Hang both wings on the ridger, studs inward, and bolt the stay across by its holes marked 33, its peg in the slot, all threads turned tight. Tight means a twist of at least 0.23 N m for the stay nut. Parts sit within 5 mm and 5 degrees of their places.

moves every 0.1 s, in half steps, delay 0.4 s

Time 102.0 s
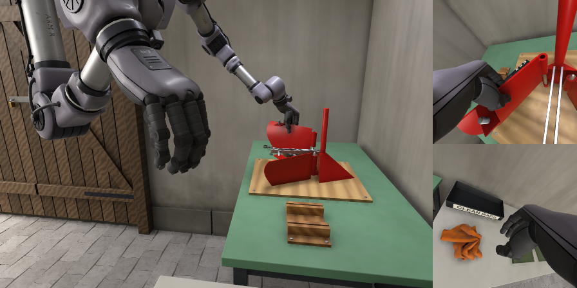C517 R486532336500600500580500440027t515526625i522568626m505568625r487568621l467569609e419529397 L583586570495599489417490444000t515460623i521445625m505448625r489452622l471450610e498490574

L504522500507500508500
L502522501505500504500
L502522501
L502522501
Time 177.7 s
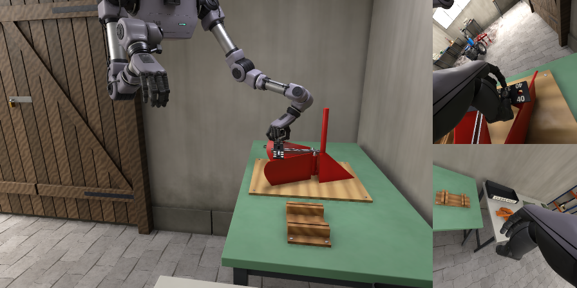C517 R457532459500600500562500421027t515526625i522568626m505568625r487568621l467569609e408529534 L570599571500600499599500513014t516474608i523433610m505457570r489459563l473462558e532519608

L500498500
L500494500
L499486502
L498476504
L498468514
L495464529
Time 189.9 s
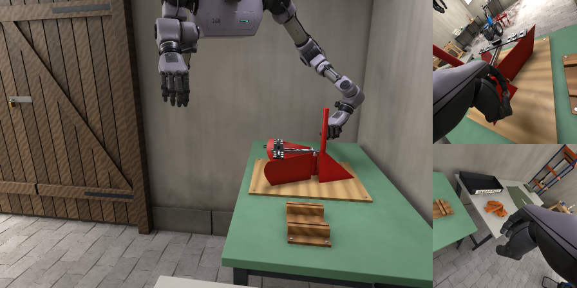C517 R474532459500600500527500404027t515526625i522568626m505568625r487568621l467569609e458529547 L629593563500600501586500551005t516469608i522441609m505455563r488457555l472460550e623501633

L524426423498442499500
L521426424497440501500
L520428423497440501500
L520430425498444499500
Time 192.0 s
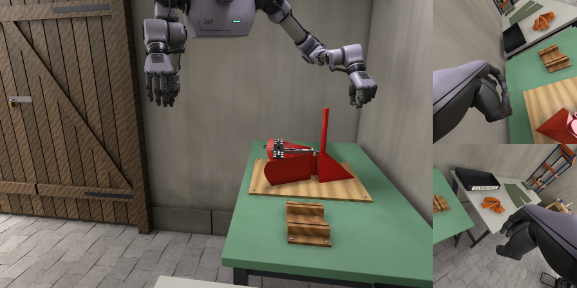C517 R456532463500600500523500403027t515526625i522568626m505568625r487568621l467569609e443529552 L625552519500600499493501600005t516469608i522441609m505455563r488457555l472460550e615500625

B480458483
B484467486
B490479491
B496492497
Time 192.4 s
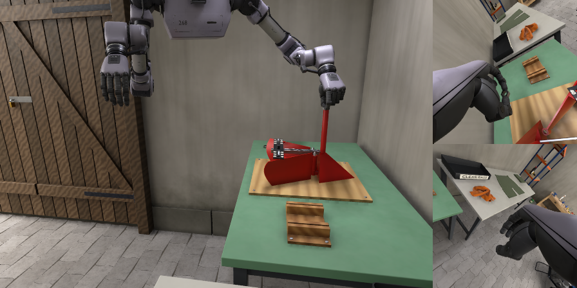C517 R426532470500600500518500402027t515526625i522568626m505568625r487568621l467569609e422529558 L598553517499600499499501600005t516469608i522441609m505455563r488457555l472460550e597501623

hold
hold
hold
hold
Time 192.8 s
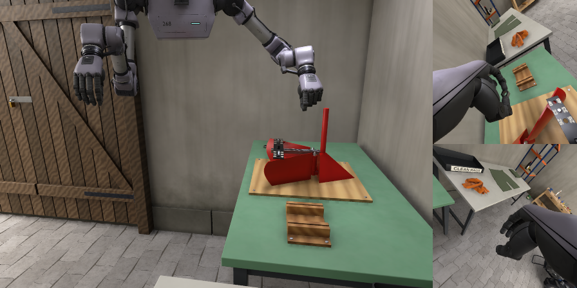C517 R407532476500600500514500401027t515526625i522568626m505568625r487568621l467569609e403529566 L581553516500600499502501600005t516469608i522441609m505455563r488457555l472460550e581501622

hold
L495508502
L488520506
L479540512
L471558519
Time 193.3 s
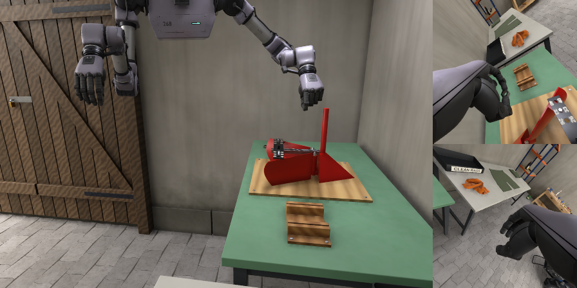C517 R409532475500600500515500401027t515526625i522568626m505568625r487568621l467569609e404529565 L582553516500600499502501600005t516469608i522441609m505455563r488457555l472460550e582501622

L460572523
L454582527
L451588527
L454586527t500494498i499507496
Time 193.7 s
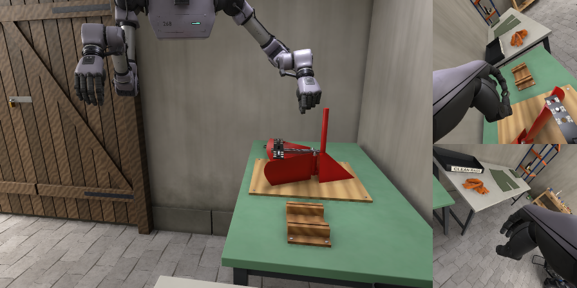C517 R409532475500600500515500401027t515526625i522568626m505568625r487568621l467569609e404529565 L580557517500600499502501600005t516469608i522441609m505455563r488457555l472460550e577505623

L459578525
L465564521
L478542514
L485526508
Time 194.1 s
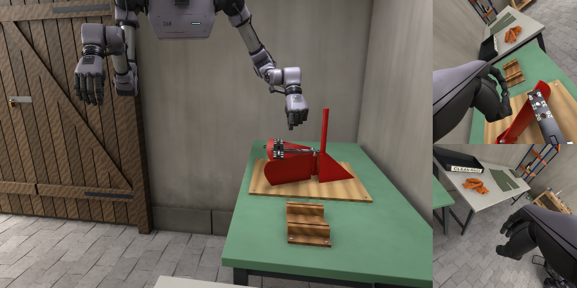C517 R408532475499600500515500401027t515526625i522568626m505568625r487568621l467569609e404529565 L570574523499600499502501600005t516469608i522441609m505455563r488457555l472460550e558517627

L494512504
hold
hold
hold
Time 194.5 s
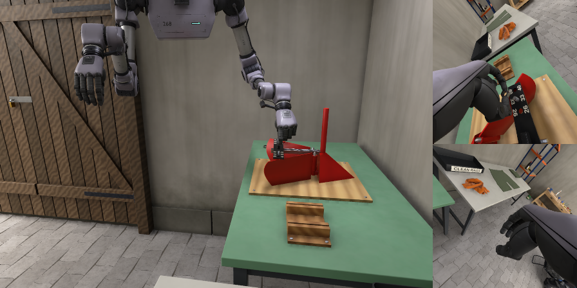C517 R408532475499600500515500401027t515526625i522568626m505568625r487568621l467569609e404529565 L562589527499600499502501600005t515469608i522441609m505455563r488457555l472460550e545523628

hold
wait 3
L502498501
hold
hold
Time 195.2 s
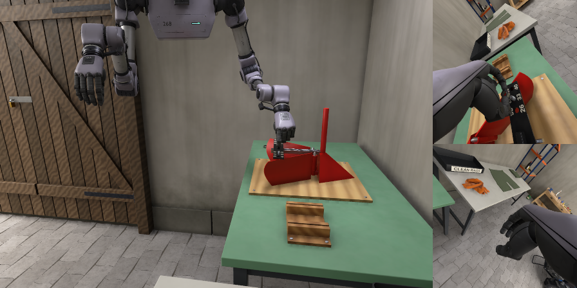C517 R408532475500600500515500401027t515526625i522568626m505568625r487568621l467569609e404529565 L562590528500600499502501600005t515469608i522441609m505455563r488457555l472460550e543523628

hold
L500510500500482500500
L500518500500462500500
L497520501500440500500
L499516502500422500500
L496514503500406500500t502494499
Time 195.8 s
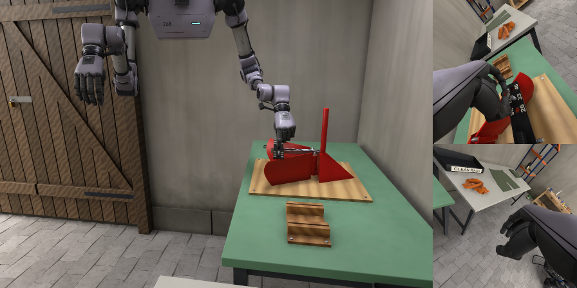C517 R408532475500600500515500401027t515526625i522568626m505568625r487568621l467569609e404529565 L562590528500600499501501600005t515469608i522441609m505455563r488457555l472460550e542524628

L496512503501398498500
L497506501501394498500
L500504500501390498500
L498502499501392498500
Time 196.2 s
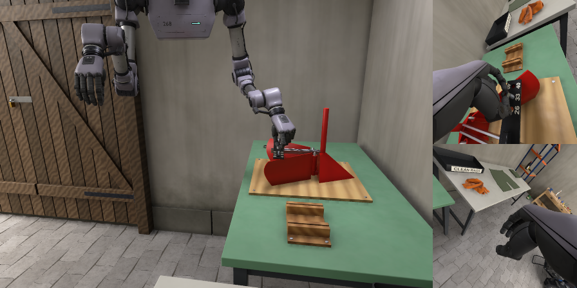C517 R408532475500600500515500401027t515526625i522568626m505568625r487568621l467569609e404529565 L562594528499600500453500588005t515469608i522441609m505455563r488457555l472460550e526528625

L497502501501392498500
L497502501501394498500
L497502501503392499500
L497502501502392501500
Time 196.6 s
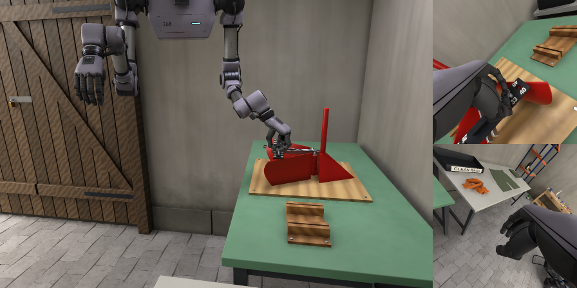C517 R408532475499600500515500401027t515526625i522568626m505568625r487568621l467569609e404529565 L562596529499600499404499528005t516469609i522441609m505455563r488457555l472460550e514530611

L498502499502392501500
L498500499502392501500
L496500498504398502500
L498500499504410502500
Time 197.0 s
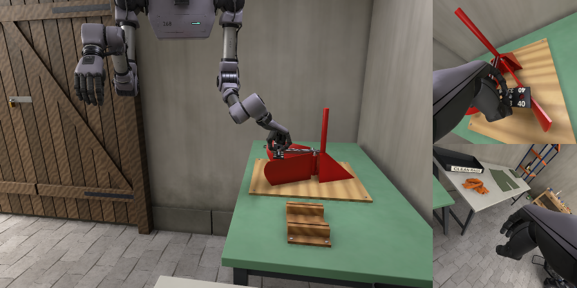C517 R408532475499600500515500401027t515526625i522568626m505568625r487568621l467569609e404529565 L561596529500600499413499451005t516469609i522442609m505455563r488457555l472460550e515530591

L500498500502430501500
L499498502502458501500
hold
hold
